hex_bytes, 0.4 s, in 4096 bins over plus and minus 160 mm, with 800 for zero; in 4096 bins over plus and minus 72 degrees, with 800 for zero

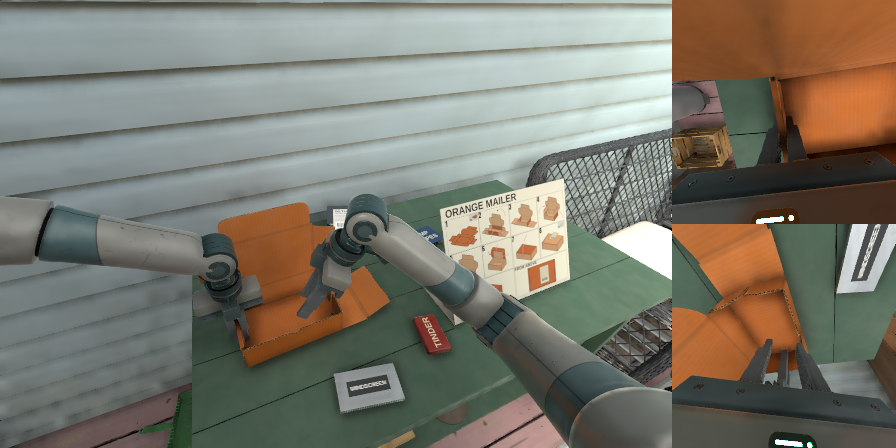R -67 523 402, -46 89 0, -3 -1 -100, 43. L -226 630 387, -2 100 0, 91 1 42, 9. Base. Camera 651, 0 60 80, 100 0 0

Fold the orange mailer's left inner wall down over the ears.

6559839288756B7902AFB8037FB802800800800EF8800800800
